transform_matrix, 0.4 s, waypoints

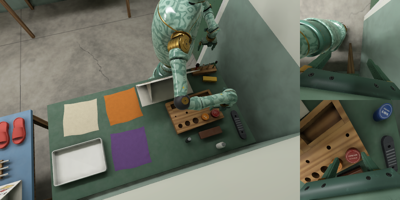R 416 -390 907, 0 1 -100, 95 31 0, 68. L 255 154 847, 0 0 -100, 93 36 0, 110. Base. Camera 106 -910 2000, -12 37 -92, 95 31 0
right matrix: -0.310 0.951 -0.004 0.416 0.951 0.310 0.007 -0.390 0.008 -0.002 -1.000 0.907; gripper: 0.068
left matrix: -0.358 0.934 -0.002 0.255 0.934 0.358 0.001 0.154 0.002 -0.002 -1.000 0.847; gripper: 0.110
base: 0.000 0.000 0.000

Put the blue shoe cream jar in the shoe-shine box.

right matrix: -0.429 0.903 -0.008 0.467 0.903 0.429 0.006 -0.323 0.009 -0.005 -1.000 0.905; gripper: 0.072
left matrix: -0.358 0.934 -0.002 0.255 0.934 0.358 0.000 0.154 0.001 -0.002 -1.000 0.847
